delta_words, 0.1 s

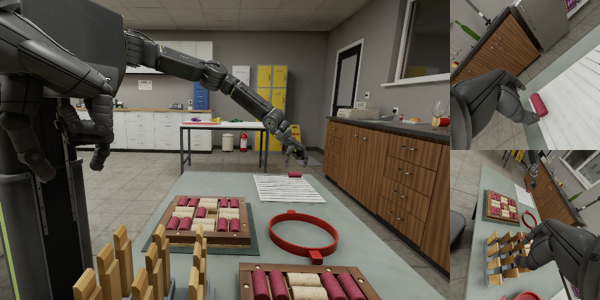R -139 59 203, 0 100 0, 64 0 77, 15, tips 12 20 104, 13 60 105, 5 36 62, -9 34 55, -18 32 50. L 286 241 875, 0 100 -1, -100 0 1, 36, tips 13 -6 105, 12 -73 106, 5 -36 62, -8 -34 56, -18 -33 50. Base. Camera 301, 0 21 98, 100 -2 0

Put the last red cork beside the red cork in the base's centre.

R right 0 tipaway 0 close 1t500500500i500500500m500500500r500500500l501500499 L down 4 open 1t500500500i500500500m500500500r500500500l500500500 B500500500
